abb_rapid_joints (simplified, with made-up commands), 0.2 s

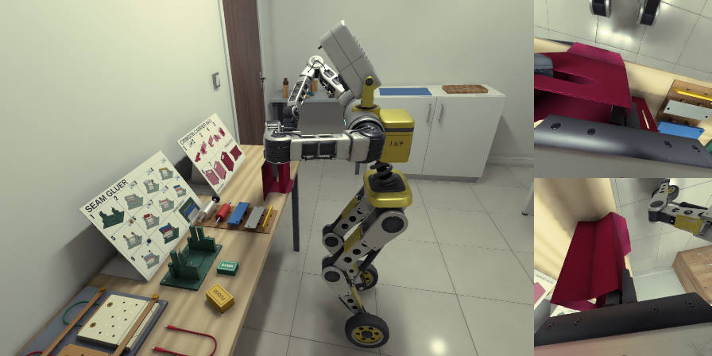R joints 132 36 -140 126 -55 26 151, 355 -64 135, 5 50 -86, -100 8 -1, 1. L joints 95 21 -97 103 -87 84 -102, 398 32 104, 1 0 -100, 6 100 0, 0. Torso joints 366. Base. Camera 194 1159 707, 19 -86 -48, -98 -17 -7
T_ROB_R: MoveAbsJ [132.4,35.8,-140.3,126.3,-54.8,26.1,150.7], v10, fine, tool0;
T_ROB_R: g_MoveTo 1.2;
T_ROB_L: MoveAbsJ [95.2,21.2,-97.3,102.9,-86.8,83.8,-102.4], v10, fine, tool0;
T_ROB_L: g_MoveTo 0.4;
Set_torso [366.1];
Set_base [0.0,0.0,0.0];

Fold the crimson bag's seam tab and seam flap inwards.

T_ROB_R: MoveAbsJ [131.3,35.5,-139.9,125.7,-54.4,26.8,150.2], v30, fine, tool0;
T_ROB_R: g_MoveTo 0.4;
T_ROB_L: MoveAbsJ [94.7,19.4,-96.6,102.1,-87.1,84.2,-120.0], v80, fine, tool0;
T_ROB_L: g_MoveTo 0.2;
Set_base [-0.1,0.0,0.0];
